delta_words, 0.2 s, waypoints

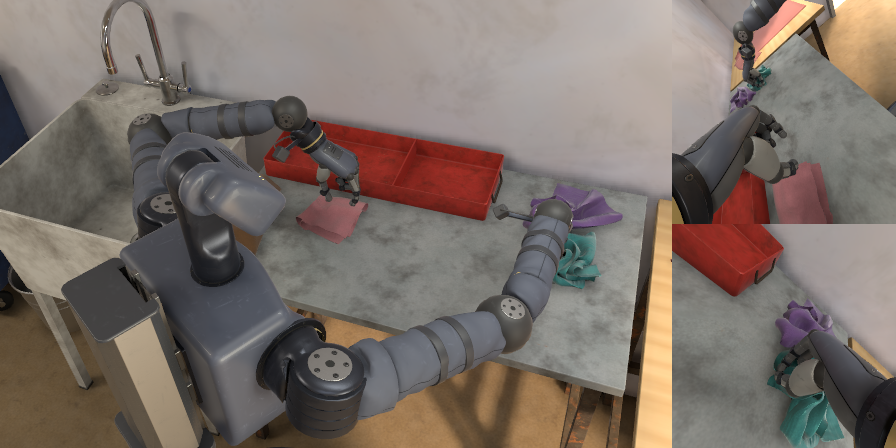R 384 1127 1085, -1 100 -2, 35 2 94, 0, tips 16 40 123, 17 54 124, 6 45 63, -10 43 56, -22 42 51. L -50 999 1149, 0 100 0, -94 0 33, 24, tips 15 -19 124, 16 -74 125, 6 -44 74, -10 -40 66, -21 -39 60. Base. Camera 1141, -4 68 73, 100 6 0

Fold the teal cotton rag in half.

R up 2 near 1 tipaway 0t502516494i503485494m500500500r500500500l501500500 L right 1 close 1t500500500i500500500m500500501r500500501l499500500 B500500500
